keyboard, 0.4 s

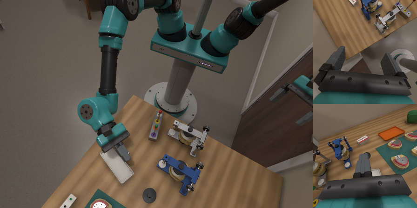R -24 605 173, 62 27 -74, -77 -1 -64, 0. L 479 455 300, -48 80 -37, -35 21 91, 94. Camera 760, 10 84 53, 99 -12 0

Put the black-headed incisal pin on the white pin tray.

R> a24 f19 w44 i7 q2 j6 z29
